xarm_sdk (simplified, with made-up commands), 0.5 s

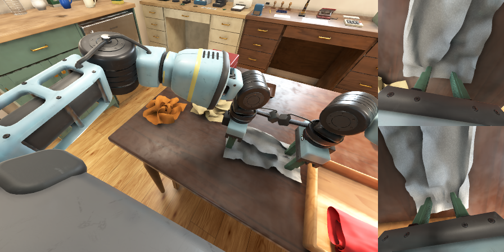R 540 -169 14, 2 1 -100, 100 2 2, 44. L 536 17 14, 2 0 -100, -100 -2 -2, 44. Base. Head 25 50. Camera 219 33 422, 58 27 -77, 42 -91 0
right.set_servo_cartesian([539.8, -169.0, 13.6, 179.0, -0.7, 91.3])
right.set_gripper_position(340)
left.set_servo_cartesian([536.3, 17.3, 13.8, -178.9, 0.0, -88.7])
left.set_gripper_position(340)
base.move(0.0, 0.0, 0.0)
head.move(25.0, 50.0)

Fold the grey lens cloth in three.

right.set_servo_cartesian([539.8, -169.0, 8.8, 178.9, -0.8, 91.3])
right.set_gripper_position(341)
left.set_servo_cartesian([543.3, 17.8, 12.4, -178.9, 0.0, -88.7])
left.set_gripper_position(341)
